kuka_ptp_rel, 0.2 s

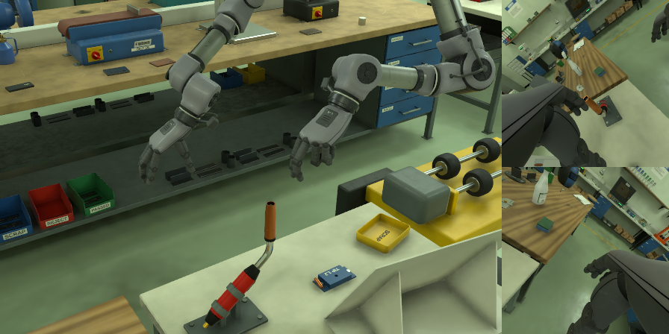R joints 53 -22 8 137 32 -135, 616 85 983, 0 0 -100, 100 0 0, 96, tips 15 -12 123, 26 105 124, 5 106 125, -16 106 122, -40 102 103. L joints -18 29 123 11 -68 29, 393 384 1095, 0 -1 -100, -98 -20 0, 79, tips 15 1 125, 25 -93 126, 5 -94 125, -11 -40 67, -27 -37 60. Torso joints 715. Camera 1009 1249 1685, -41 -77 -49, -88 47 0

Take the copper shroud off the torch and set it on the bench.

L: PTP_REL {A1 11.29, A2 -7.11, A3 -9.12, A4 -5.96, A5 -4.51, A6 -0.34}
L: GRIP(74.9)
L: SET_thumb({thumb_x 0.0, thumb_y -4.7, thumb_z -0.1})
L: SET_index({index_x 0.4, index_y -0.8, index_z 0.0})
L: SET_middle({middle_x 0.0, middle_y -0.1, middle_z -0.5})
L: SET_ring({ring_x -0.1, ring_y -0.6, ring_z -1.7})
L: SET_little({little_x -0.2, little_y 0.0, little_z -1.0})
